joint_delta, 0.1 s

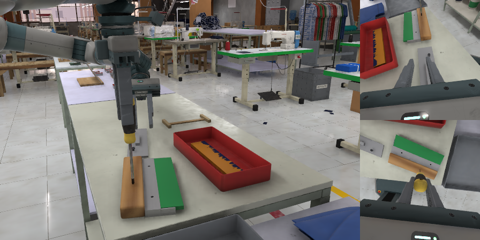R joints 109 63 -100 124 -80 91 -121, 482 -330 191, 1 -1 -100, 3 -100 1, 31. L joints 73 32 -85 95 -67 51 -53, 581 -39 69, -15 -75 -65, -98 20 0, 36. Torso joints 706. Base. Camera 384 -969 389, 31 90 -31, 94 -33 -2

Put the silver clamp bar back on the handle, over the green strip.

R495502499498501494496469 L490573515520537535440500 B500500500
